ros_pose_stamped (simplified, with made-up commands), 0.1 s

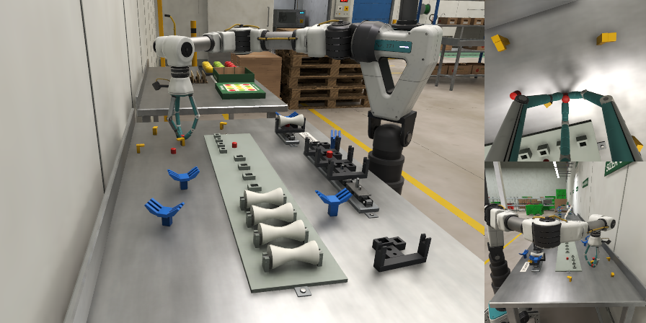R 515 -506 23, 1 0 -100, -98 -18 0, 12, tips 0 -12 199, 12 7 199, -10 5 199. Base. Camera 1278 548 438, -66 -66 -37, -71 70 2
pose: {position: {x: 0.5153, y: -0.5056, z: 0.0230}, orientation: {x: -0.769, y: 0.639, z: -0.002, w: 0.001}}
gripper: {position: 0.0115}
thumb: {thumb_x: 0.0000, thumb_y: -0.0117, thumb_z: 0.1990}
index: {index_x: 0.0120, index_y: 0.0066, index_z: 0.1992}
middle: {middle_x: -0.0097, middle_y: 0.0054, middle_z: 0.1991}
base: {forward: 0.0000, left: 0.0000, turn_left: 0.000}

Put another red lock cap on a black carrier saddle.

pose: {position: {x: 0.5092, y: -0.4908, z: 0.0563}, orientation: {x: -0.788, y: 0.615, z: -0.001, w: 0.002}}
gripper: {position: 0.0000}
thumb: {thumb_x: 0.0000, thumb_y: -0.0039, thumb_z: 0.1968}
index: {index_x: 0.0017, index_y: 0.0006, index_z: 0.1951}
middle: {middle_x: 0.0010, middle_y: -0.0007, middle_z: 0.1952}
base: {forward: 0.0001, left: 0.0001, turn_left: 0.000}
